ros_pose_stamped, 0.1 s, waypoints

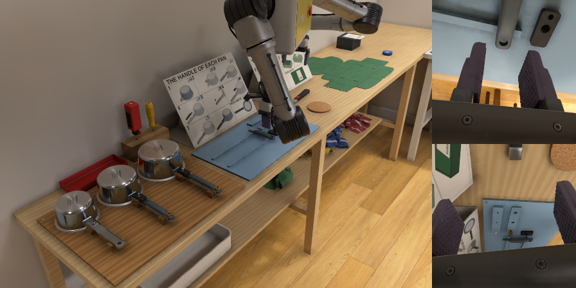R 29 -465 182, 1 14 -99, -100 6 0, 94. L 29 -33 73, 1 0 -100, -29 -96 0, 36. Base. Camera -350 1415 865, 34 -79 -51, -93 -37 -4
right_pose: {position: {x: 0.0285, y: -0.4647, z: 0.1824}, orientation: {x: -0.685, y: 0.725, z: 0.047, w: 0.050}}
right_gripper: {position: 0.0940}
left_pose: {position: {x: 0.0290, y: -0.0331, z: 0.0729}, orientation: {x: -0.989, y: 0.148, z: -0.003, w: 0.002}}
left_gripper: {position: 0.0364}
base: {forward: 0.0000, left: 0.0000, turn_left: 0.000}

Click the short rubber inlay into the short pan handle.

right_pose: {position: {x: 0.0284, y: -0.4643, z: 0.1822}, orientation: {x: -0.682, y: 0.728, z: 0.048, w: 0.051}}
left_pose: {position: {x: 0.0281, y: -0.0337, z: 0.0630}, orientation: {x: -0.989, y: 0.148, z: -0.002, w: -0.001}}
base: {forward: 0.0001, left: 0.0004, turn_left: 0.000}
